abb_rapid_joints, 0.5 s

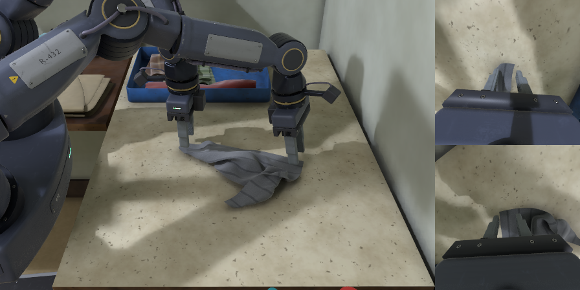R joints -42 90 -64 43 -139 -65 41, 652 28 35, 18 -10 -98, -50 -86 0, 37. L joints -14 42 -2 112 -35 34 26, 424 121 33, 3 0 -100, 28 96 0, 37. Torso joints 487. Base. Camera 398 -711 611, 9 80 -59, 99 -11 0
T_ROB_R: MoveAbsJ [-41.8,89.5,-63.7,43.0,-139.1,-65.1,41.0], vmax, fine, tool0;
T_ROB_R: g_MoveTo 36.6;
T_ROB_L: MoveAbsJ [-13.6,42.0,-2.0,111.9,-34.8,33.7,26.0], vmax, fine, tool0;
T_ROB_L: g_MoveTo 37.1;
Set_torso [487.5];
Set_base [0.0,0.0,0.0];

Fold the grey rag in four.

T_ROB_R: MoveAbsJ [-39.8,91.6,-63.3,39.8,-138.7,-65.2,41.5], vmax, fine, tool0;
T_ROB_L: MoveAbsJ [-13.3,44.4,-2.4,112.0,-36.5,31.8,24.4], vmax, fine, tool0;
